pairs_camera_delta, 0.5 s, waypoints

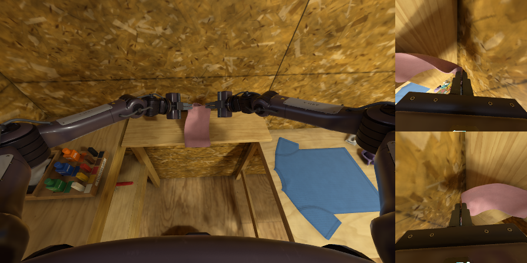R 52 -124 743, -70 -7 72, 2 99 12, 2. L -39 -119 741, 69 -10 72, -3 -99 -12, 2. Base. Head 0 52. Camera 1635, 0 -62 -79

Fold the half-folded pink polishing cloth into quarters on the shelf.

R: position x=-3 y=+11 z=+12 rotation rx=+0.0 ry=+1.3 rz=+1.2 grip=-2 | L: position x=-4 y=+9 z=+13 rotation rx=-0.2 ry=+0.9 rz=+1.2 grip=-2 | base forward=+0 left=+0 turn_left=+0.0 | head pan=-0.1 tilt=+0.0
